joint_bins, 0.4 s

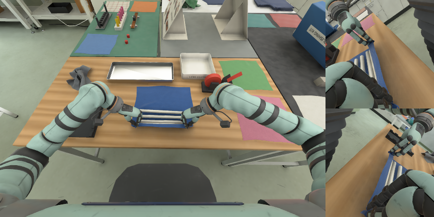R joints 38 54 -43 123 104 -76 2, 340 -105 865, -17 5 -98, 14 99 3, 0, tips 12 33 105, 18 40 105, 4 41 106. L joints 28 41 -26 121 107 -99 6, 346 113 864, -18 -5 -98, -14 99 -2, 0, tips 11 -33 105, 18 -39 105, 2 -39 106. Torso joints 240. Base. Head 0 52. Camera 133 0 1349, 51 0 -86, 0 -100 0

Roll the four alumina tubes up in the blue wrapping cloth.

141 123 124 105 153 120 122 0 128 128 128 128 128 128 128 128 128 143 127 123 105 144 125 128 0 128 128 128 128 128 128 128 128 128 128 128 128 128 128 128
